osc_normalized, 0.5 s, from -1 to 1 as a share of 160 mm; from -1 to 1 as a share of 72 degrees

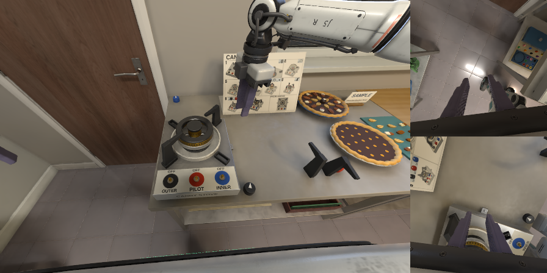R 532 -165 188, 1 -1 -100, -98 -19 -1, 34. L 330 450 228, 0 0 -100, 54 -84 0, 44. Base. Camera 147 -5 494, 65 -5 -76, -7 -100 0

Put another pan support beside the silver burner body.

[-0.392, -0.600, -0.069, 0.002, -0.009, -0.478, 0.48, 0.000, 0.000, 0.000, 0.000, 0.000, 0.000, 0.32, 0.000, 0.000, 0.000]
